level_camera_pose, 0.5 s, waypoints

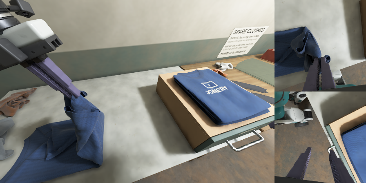R 327 206 75, -1 100 0, 34 0 94, 49. L -194 194 199, 26 96 6, 94 -26 21, 6. Base. Head 0 43. Camera 1290, 0 68 73, 100 0 0
R582551269499600500534500594049 L451548300526596506594474521006 B500500500 E500500

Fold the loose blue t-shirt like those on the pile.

R582551269499600500532500595049 L447548297525597507593474526007 B500500482 E499500
